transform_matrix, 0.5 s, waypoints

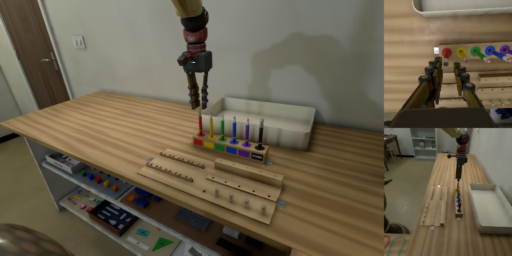R 796 22 174, 2 0 -100, -19 -98 0, 22. Base. Camera 100 -235 436, 83 35 -44, 36 -93 -7
matrix: 0.982 -0.189 0.016 0.796 -0.189 -0.982 -0.003 0.022 0.016 0.000 -1.000 0.174; gripper: 0.022
base: 0.000 0.000 0.000

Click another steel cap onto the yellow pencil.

matrix: 0.982 -0.190 0.011 0.632 -0.190 -0.982 -0.003 -0.066 0.011 0.001 -1.000 0.123
